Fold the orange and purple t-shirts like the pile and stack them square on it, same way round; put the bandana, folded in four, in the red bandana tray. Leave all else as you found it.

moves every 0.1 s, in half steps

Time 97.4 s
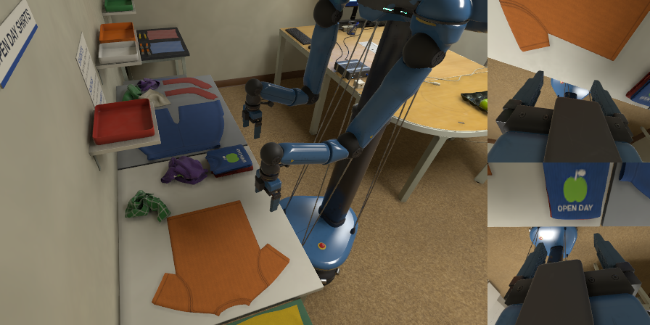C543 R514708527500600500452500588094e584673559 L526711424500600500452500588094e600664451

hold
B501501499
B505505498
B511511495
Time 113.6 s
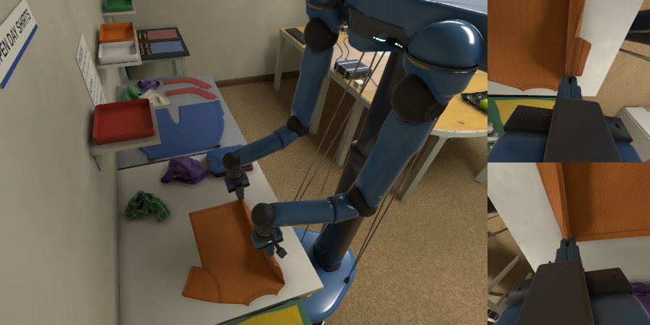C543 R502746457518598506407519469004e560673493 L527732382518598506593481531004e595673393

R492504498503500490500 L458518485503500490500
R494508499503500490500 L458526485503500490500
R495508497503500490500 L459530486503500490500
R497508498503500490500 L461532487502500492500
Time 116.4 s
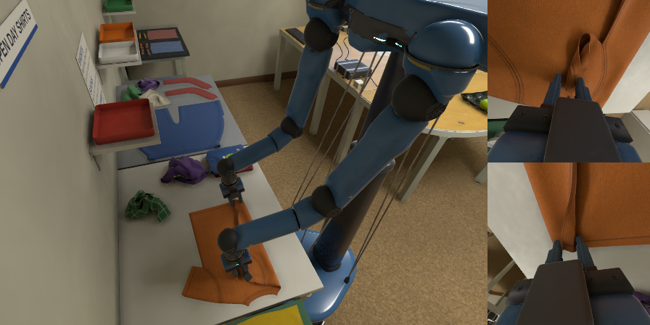C543 R498753455518598506407518469030e554672490 L503753374517598506593482531030e566666387

hold
hold
hold
hold
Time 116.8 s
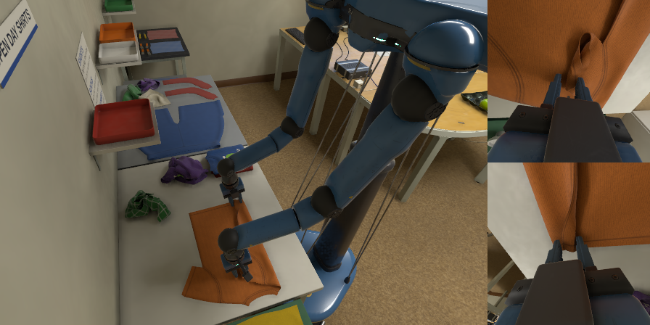C543 R498753455517598506407518469030e554672490 L503753374517598506593482531030e566666387

R496500500496500507500 L497504501499500506500
R490502497495500513500 L492506498495500513500
R485502494495500518500 L489506496492500518500
R481502494494500519500 L484506496494500519500
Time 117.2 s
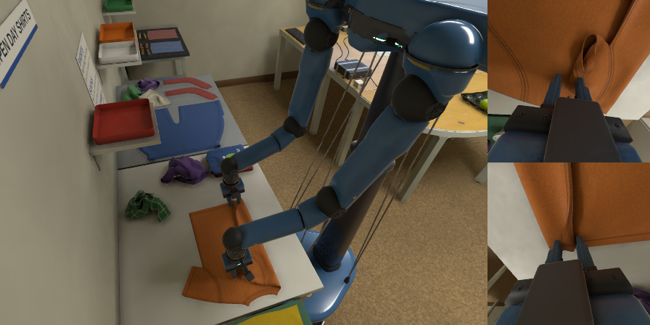C543 R495754454507600502405507468030e557673491 L501754373506600502595493531030e570667388

R477500492494500515500 L479504493496500516500
R475502491496500511500 L474500490497500510500
R473502491498500508500 L469500490497500505500
R473502491497500505500 L466500490498500503500
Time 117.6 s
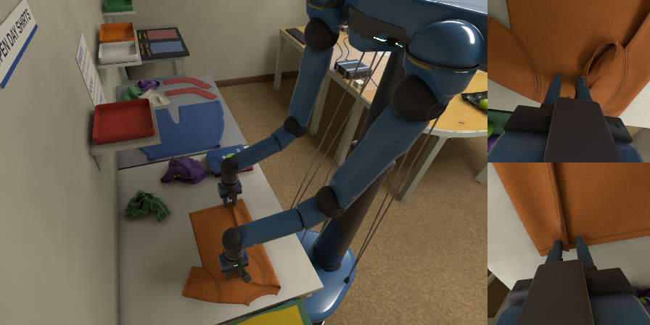C543 R490754453499600499405499468030e557673491 L495755372500600500595500531030e569667388

R471500491497500505500 L467500489498500503500
R472498489 L467498489498500503500
R474498490500500504500 L469498490500500504500
R471498491 L471498491500500504500
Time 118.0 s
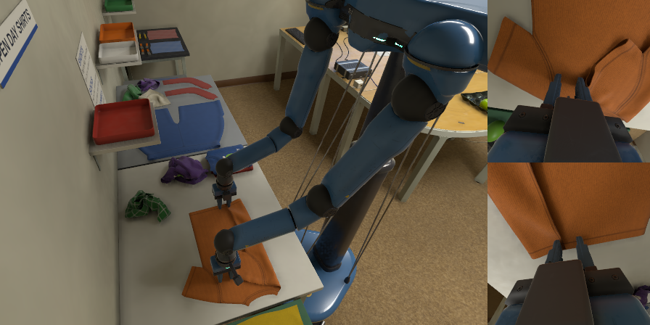C543 R483754450496600498405495468030e553672489 L488754369497600499595503531030e562664386

R473498491 L474498490498500503500
R471494491 L474492490497500505500
R471482491 L476480493499500506500
R471466491 L476466493498500508500
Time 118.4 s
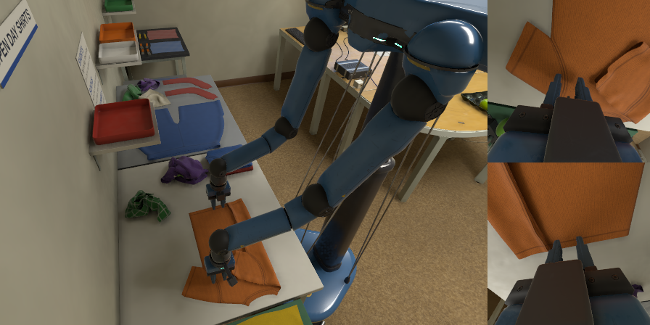C543 R477751448495600498405495468030e548671486 L482751367493600498595508531030e559662385

R471450491 L479450493498500508500
R472436489 L481436494498500508500
R472422489 L481422494496500507500
R469414490 L482414495496500507500
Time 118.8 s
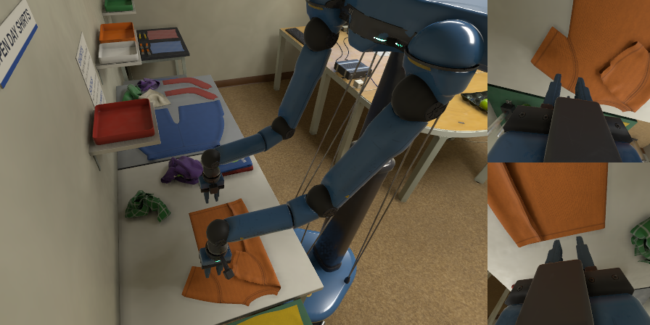C543 R470736446495600498405495468030e544670485 L478736366487599495594514531030e562664386

R467406489 L482404495498500508500
R472404489 L484404496498500508500
R475416491 L486418497498500508500
R482440495 L492440498
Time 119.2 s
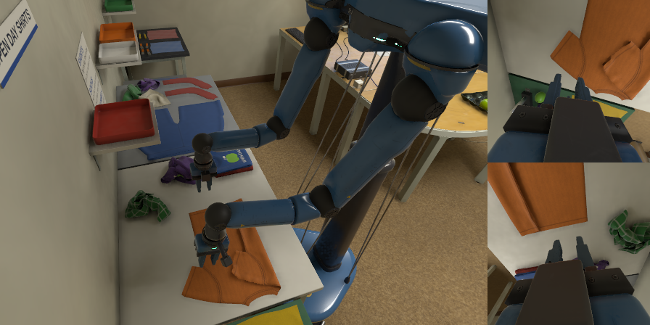C543 R464717444495600498405495468030e538668482 L475717365481598494593520531030e564665386

R490468497 L497468498499500502500
hold
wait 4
R502500501
hold
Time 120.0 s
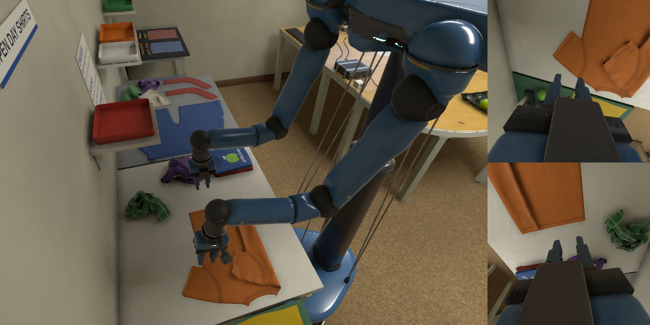C543 R464715444495600498405495468030e537667481 L474715365480598494593521531030e564665386

hold
hold
R502502501 L500502500
R502512501e502514501 L500512500e500512500
R500526500e502528501 L500526500e500528500
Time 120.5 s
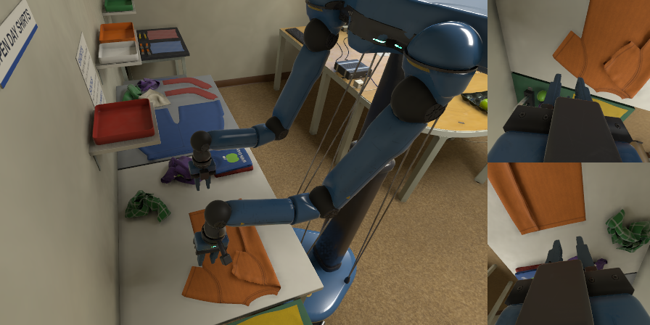C543 R464717444495600498405495468030e537668481 L474717365480598494593521531030e563665386

R500538500e500540500 L502538501e500540500
R500546500e502542501 L500548500e500542500
R500550500e502542501 L500550500e500542500
R500544500e502542501 L500544500e500540500
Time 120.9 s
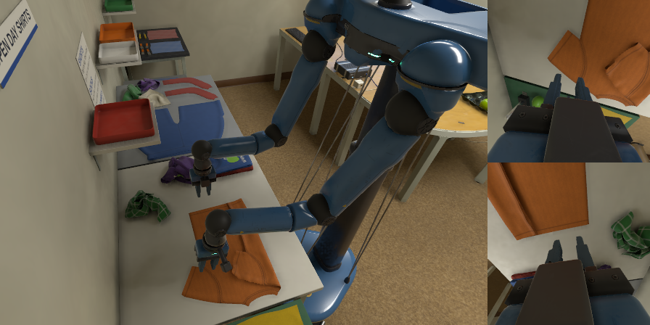C543 R464727444495600498405495468030e537677481 L474728365480598494593521531030e564674386

R500542500e500542500 L502542501e500540500
R500540500e500540500 L502540501e500540500
R500536500e500540500 L500536500e500540500
R500538500e500540500 L500536500e500540500
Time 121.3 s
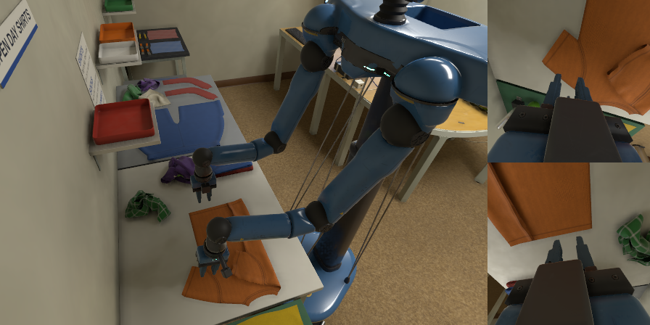C543 R464736444495600498405495468030e537686481 L474736365480598494593521531030e564683386

R500538500e500540500 L500538500e500540500
R500540500e502540501 L500540500e500540500
R500538500e502540501 L500538500e498540499
R500538500e500540500 L500536500e500540500
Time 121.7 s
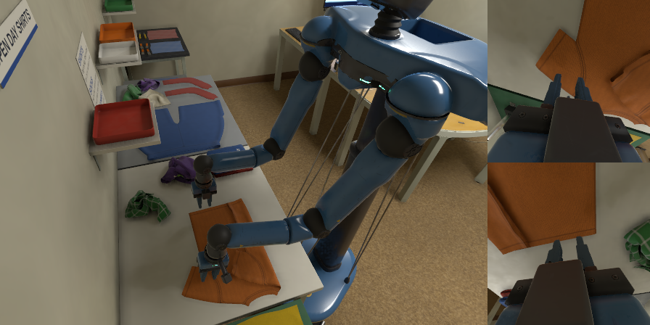C543 R464745444495600498405495468030e537695481 L474745365480598494593521531030e564692386

R500530500e500540500 L500530500e498540499
R500518500e500532500 L500518500e498532499
L500506500
hold
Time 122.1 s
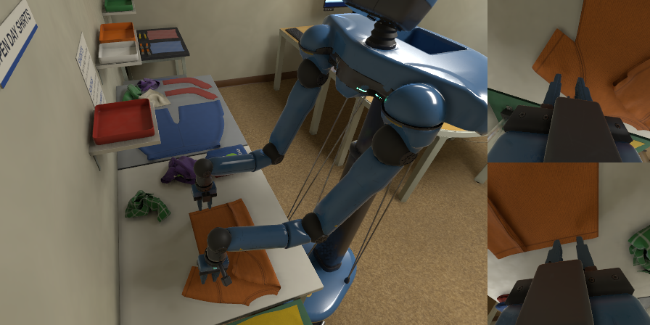C543 R463748444495600498405495468030e537701481 L474748365480598494593521531030e563699386

R502500501
hold
hold
R497504498500500500510 L492504498502500497510
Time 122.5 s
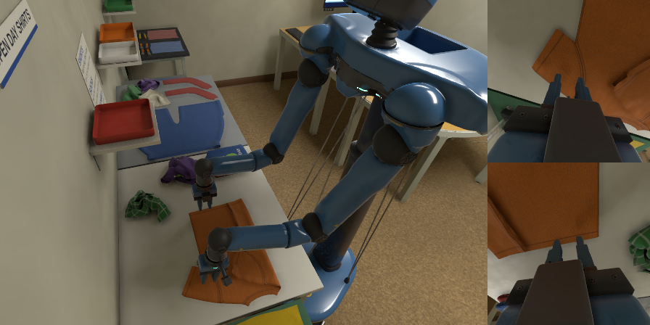C543 R464748444495600498405495468030e537701481 L474749365481598494593520531030e563698386

R490506497 L484506496501500494500
R482510495499500497500 L474508490502500492500
R479512493500500496500 L467512489504500489500
R477512492 L463512488505498487500
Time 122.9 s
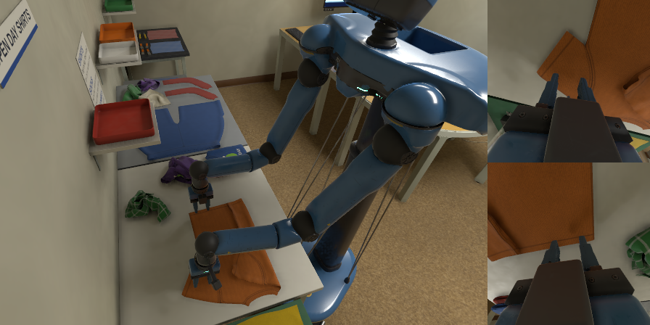C543 R460751443497600498405497468040e533699480 L468751363488599496594512531040e555693384

R479512493501500498500 L464512487505498487500
R479512493502500497500 L464512487504500489500
R479512493 L466512488504500489500
R482510495501500498500 L473508491503500490500
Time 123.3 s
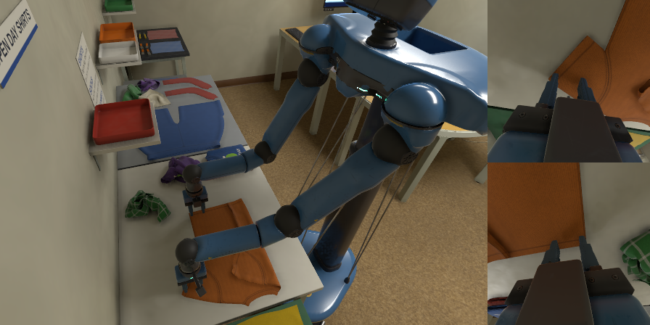C543 R455754441500600500405499468040e527696477 L460754360498600499595502532040e539681380

R489508496 L481506494502500492500
R495502497
hold
hold
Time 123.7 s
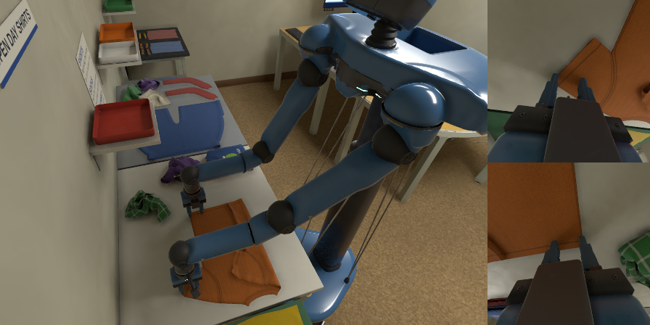C543 R454754441500600500405500468040e526695476 L458754360500600500595500532040e533673378

hold
R500500500
hold
hold
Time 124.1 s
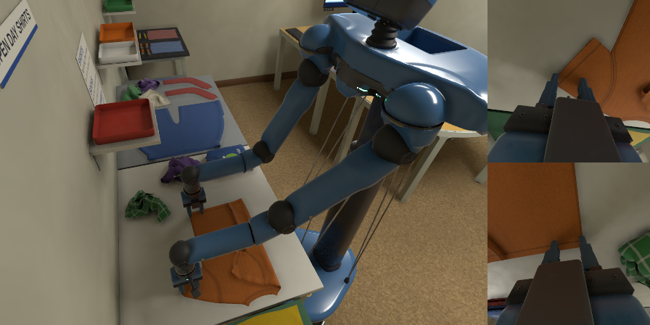C543 R454754441500600500405500468040e526695476 L458754360500600500595500532040e533674378

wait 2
R502502501 L502502501
R503506499 L502508501
R503508499 L503512499
R503508499 L502512497
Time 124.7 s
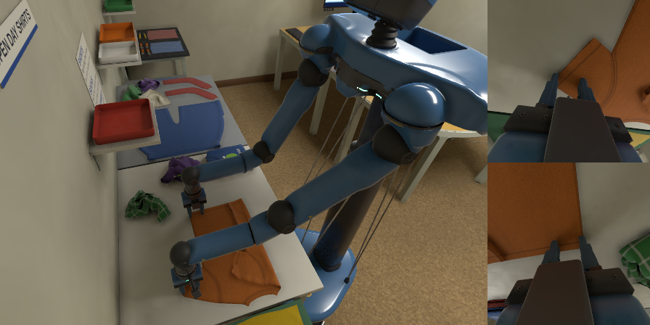C543 R454755441500600500405500468040e526695476 L459756360500600500595500532040e533673378

R503508499 L501510498
R500508500 L503508499
R500508500
R500508500
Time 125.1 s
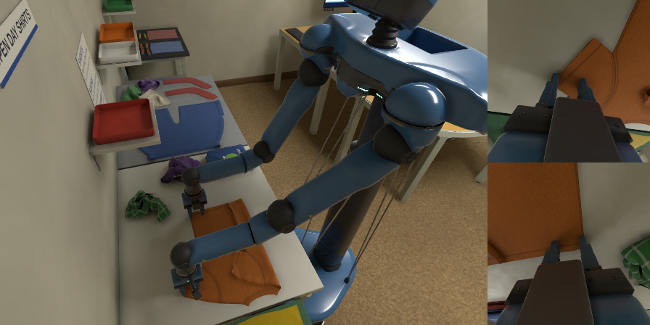C543 R454756440500600500405499468040e526695476 L458756359500600500595500532040e532672377

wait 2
R500506500500500500490 L503506499501500498490
R500506500500500500490 L503508499501500498490
R500506500500500500490 L502508501498500499490
R500508500500500500490
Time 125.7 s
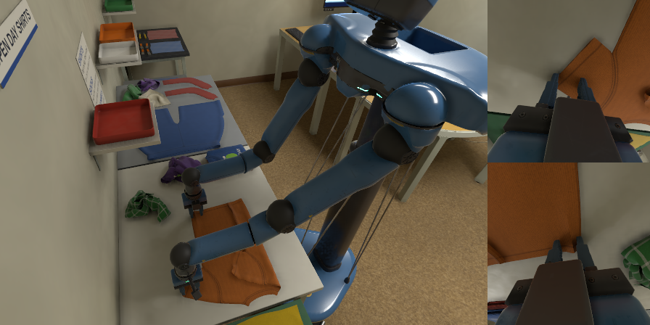C543 R454756441500600500405500468030e526695476 L458756359500600500595500532034e532672378

R500506500500500500490 L503506499501500498490
R498506499498500499490 L503508499501500498490
R498508499498500499490 L503508499500500500490
R500508500500500500490 L502506501500500500490
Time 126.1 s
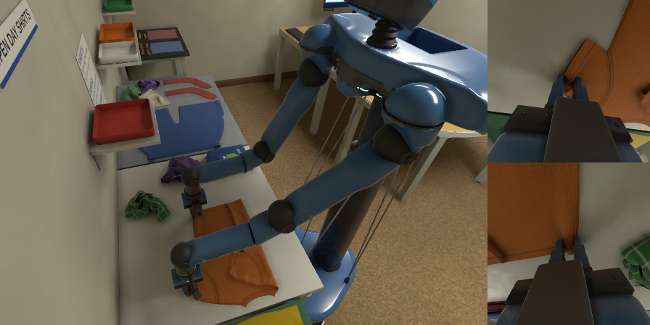C543 R454757440500600499405500468021e526695476 L459756359499600500595501532021e532673378

R500506500500500500490 L502508501501500498490
R500506500500500500494 L500508500501500498491
R499506502500500500494 L502508501501500498494
L503508499500500500495
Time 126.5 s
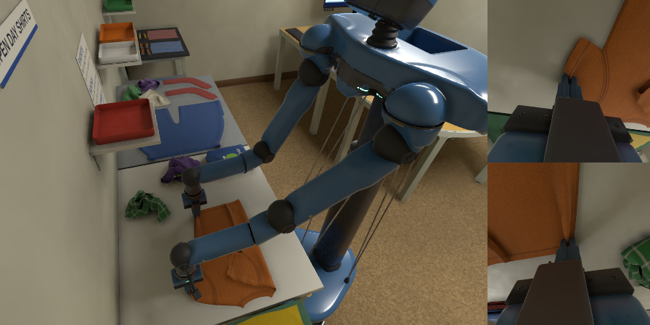C543 R454756440500600500405499468004e526695476 L458756359500600500595500532005e532672377

R500506500
hold
L502506501499500497500
L502508501499500497490
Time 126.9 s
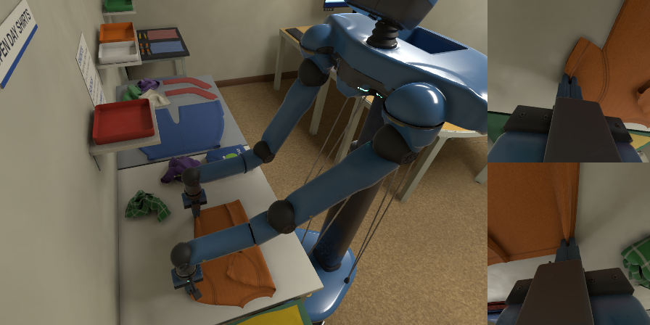C543 R454756440500600500405499468004e526695476 L459756359500600500595500532005e532673378

hold
hold
hold
L503506499
hold
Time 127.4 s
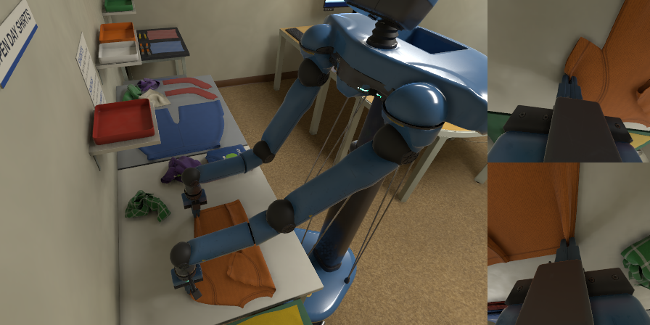C543 R454756440500600500405499468004e526695476 L459756359500600500595500532004e532672378

L502508501
hold
hold
hold
L503506499
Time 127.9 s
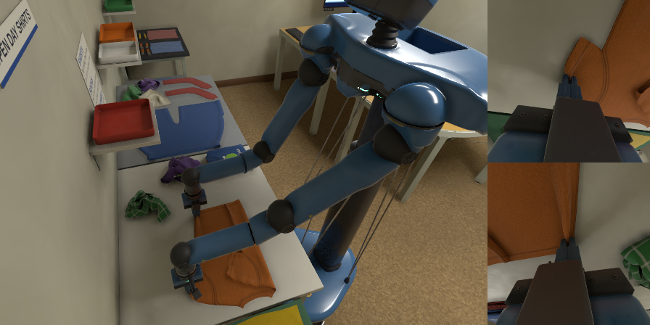C543 R454756440500600500405499468004e526695476 L459756359500600500595500532004e532672378

hold
hold
L502508501
hold
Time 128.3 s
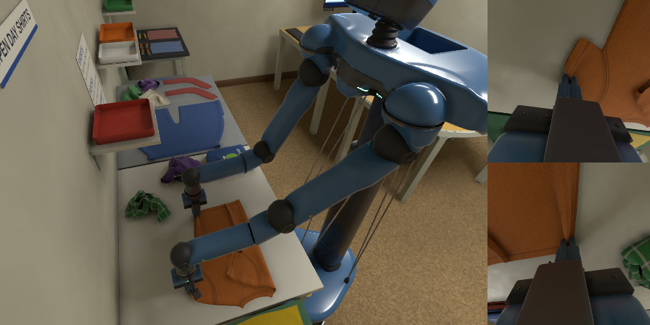C543 R454756440500600500405499468004e526695476 L459756359500600500595500532004e532672378

hold
hold
L503506499
hold
hold
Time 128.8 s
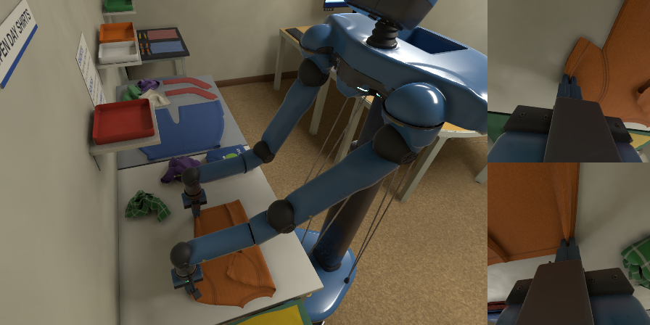C543 R454756440500600500405500468004e526695476 L459756359500600500595500532004e532673378

L502508501
hold
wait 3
L503506499
hold
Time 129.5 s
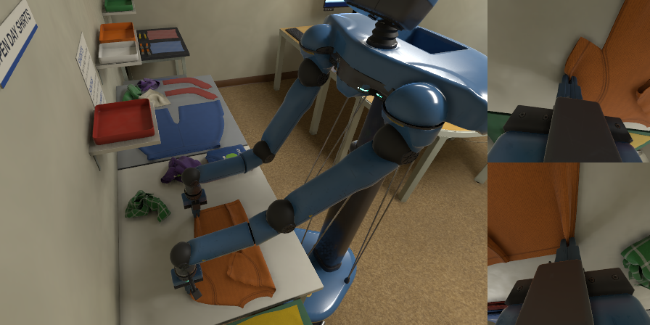C543 R454756440500600500405499468004e526695476 L459756359500600500595500532004e532673378

hold
L502508501
hold
hold
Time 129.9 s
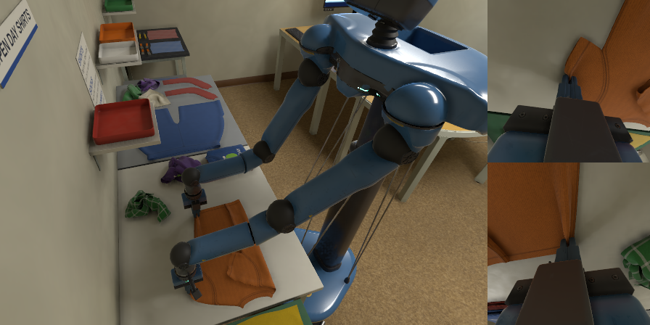C543 R454756440500600500405499468004e526695476 L459756359500600500595500532004e532672378

hold
L503506499
hold
hold
L502508501
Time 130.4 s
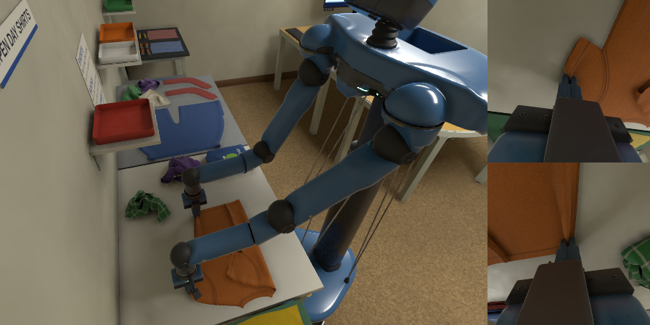C543 R454756440500600500405500468004e526695476 L459756359500600500595500532004e532673378

hold
hold
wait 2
L503506499
hold
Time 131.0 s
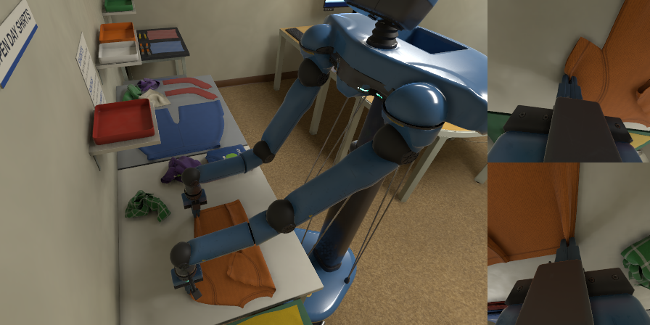C543 R454756440500600500405499468004e526695476 L459756359500600500595500532004e532673378

hold
L502508501
hold
hold
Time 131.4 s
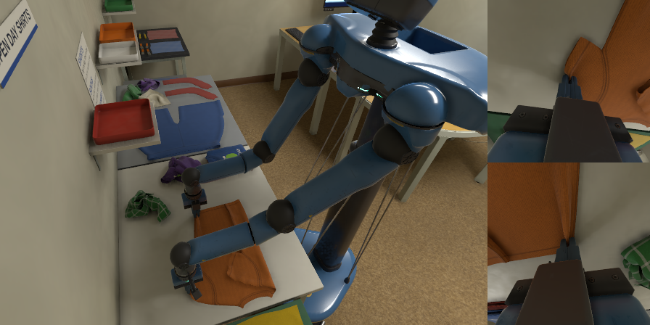C543 R454756440500600500405499468004e526695476 L459756359500600500595500532004e532672378

R502502501500500500500 L508498502500500500500
R505498503499500502500 L514488503501500503500
R510494503498500503500 L521474507500500504500
R513488505499500506500 L529462509497500505500
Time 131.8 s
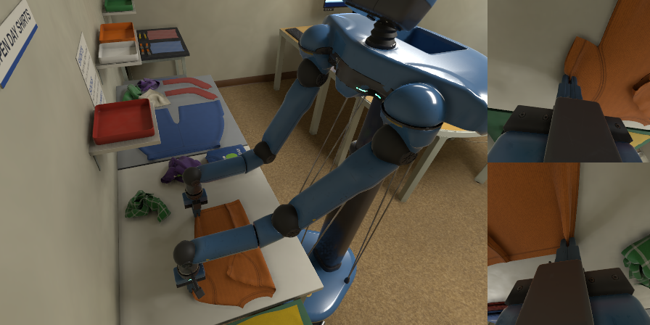C543 R455756441498600499405498468004e528696477 L461754360498600500595502532004e539680379

R513484505498500508500 L533460511496500507500
R513484505497500510500 L534462512497500510500
R513486505497500510500 L534466512497500510500
R513488505497500510500 L534468512497500510500
